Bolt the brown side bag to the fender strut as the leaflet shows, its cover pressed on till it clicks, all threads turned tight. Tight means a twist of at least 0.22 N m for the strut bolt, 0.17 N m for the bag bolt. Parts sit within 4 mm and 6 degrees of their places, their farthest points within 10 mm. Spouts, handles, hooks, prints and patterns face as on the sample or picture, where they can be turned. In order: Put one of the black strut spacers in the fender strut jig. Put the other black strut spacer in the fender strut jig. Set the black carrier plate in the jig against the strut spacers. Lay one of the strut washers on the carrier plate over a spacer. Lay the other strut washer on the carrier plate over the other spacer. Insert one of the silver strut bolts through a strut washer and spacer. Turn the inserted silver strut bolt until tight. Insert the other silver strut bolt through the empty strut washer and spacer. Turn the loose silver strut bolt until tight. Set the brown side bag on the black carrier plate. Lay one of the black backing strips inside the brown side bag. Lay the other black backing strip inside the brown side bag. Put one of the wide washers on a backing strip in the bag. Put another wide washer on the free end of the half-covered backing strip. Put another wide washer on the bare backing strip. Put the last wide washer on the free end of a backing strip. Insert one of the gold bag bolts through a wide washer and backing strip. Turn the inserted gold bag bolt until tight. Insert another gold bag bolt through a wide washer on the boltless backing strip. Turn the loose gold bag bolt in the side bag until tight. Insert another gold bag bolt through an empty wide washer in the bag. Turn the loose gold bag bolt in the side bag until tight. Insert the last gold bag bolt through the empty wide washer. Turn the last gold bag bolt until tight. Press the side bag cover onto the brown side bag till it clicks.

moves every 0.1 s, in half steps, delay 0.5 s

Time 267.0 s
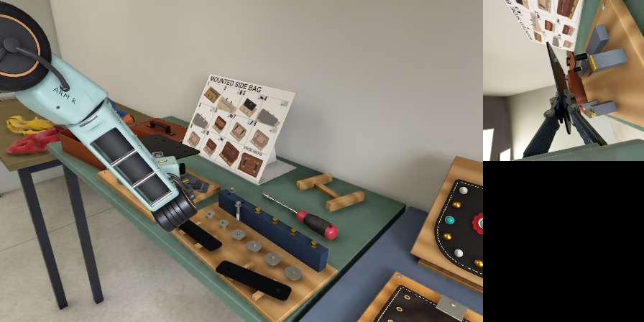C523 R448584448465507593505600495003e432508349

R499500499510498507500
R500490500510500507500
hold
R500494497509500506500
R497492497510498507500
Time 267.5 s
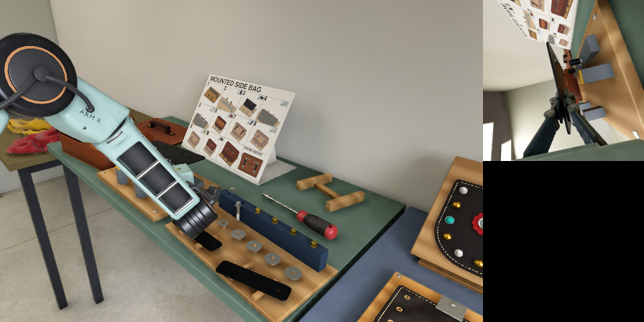C523 R452589448460507591506600495003e437516351

hold
R500494500509498506500
R497498500510498507500
R497506500511498508500
R499510499511498508500
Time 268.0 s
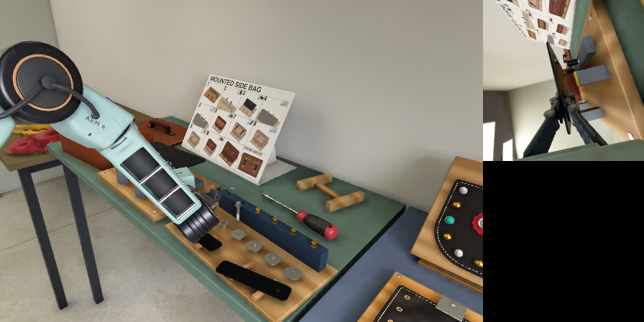C523 R452591448459505591504600496003e438517351

R499508499509496508500
hold
hold
hold
hold
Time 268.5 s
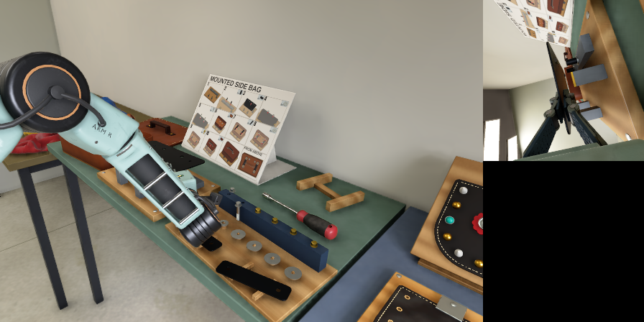C523 R452592448458502591501600499003e440520352

hold
hold
hold
R499492499
R499490499
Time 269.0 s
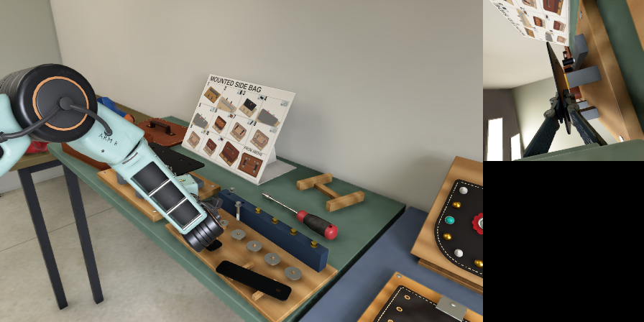C523 R452594448456501590500600499003e441523352

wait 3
R500496497
R500498497509502503500
R500500497507502501500
R499500499
R499500499
R501500499
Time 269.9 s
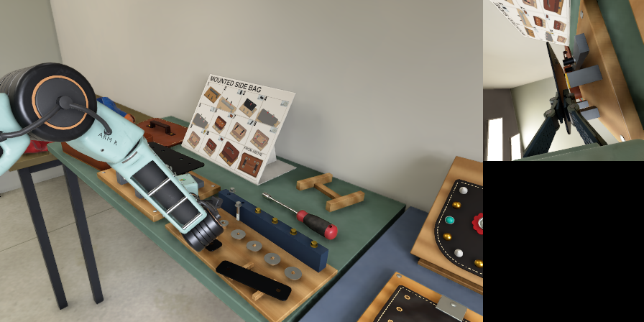C523 R452593448456501590500600499003e441523352

R501500499
R499500499
R499500499
R499502499
hold
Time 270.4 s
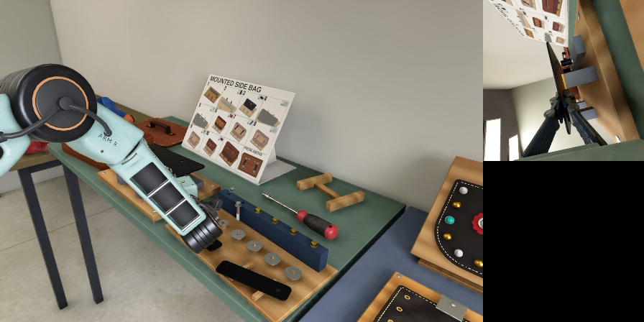C523 R452595448457502590501600498003e441523352

R499500499
hold
hold
R499496499
R499500499496500499523
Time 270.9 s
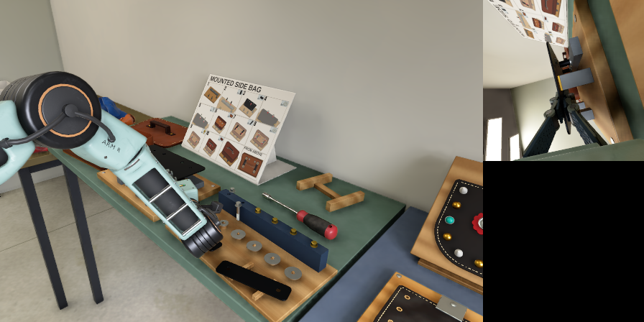C523 R452597448457500590500600500003e442525352

hold
R499500499
hold
hold
hold
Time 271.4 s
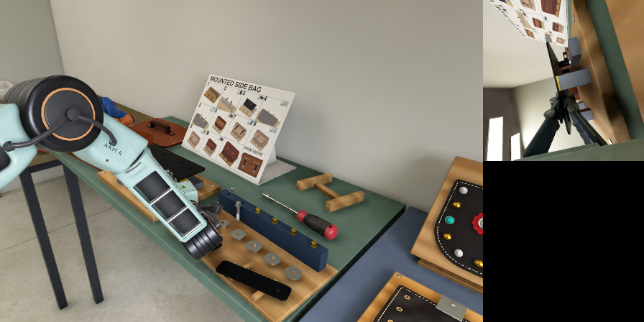C523 R452597448457499590500600501003e442526353

hold
hold
hold
hold
R500502500
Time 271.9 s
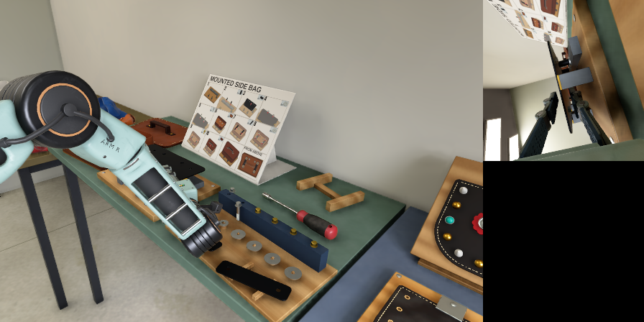C523 R452597448457501590501600499029e441525352

R501504501
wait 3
R500498500500500500471
hold
R500498500
R500498500
hold
hold
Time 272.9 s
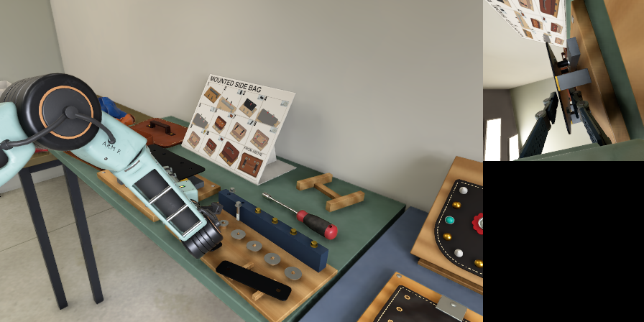C523 R452598448457501590501600499029e442526353

hold
hold
hold
R500496500
hold
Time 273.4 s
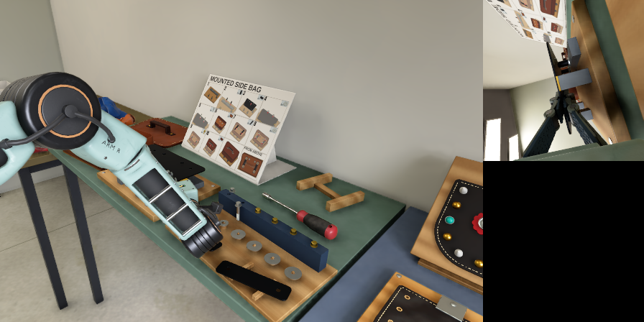C523 R452597448457501590501600499003e442525352

R500496500500500500500
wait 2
R500490500504500501500
R500484500507500504500
R499484501
R497484503506500503500
R497492503506500503500
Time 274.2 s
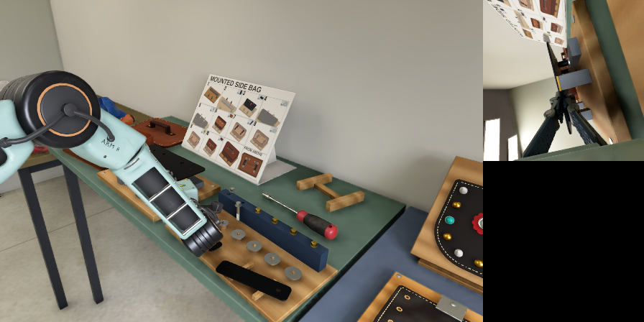C523 R452597448457502590501600498003e441525352

R499498501506500503500e500514506
R500502500
R500504500501500501500
R500506497
R500508497499500501500
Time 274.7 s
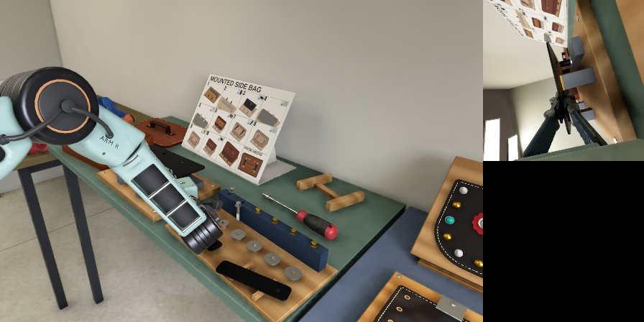C523 R452596448457502590501600498003e441524352

hold
hold
hold
hold
hold
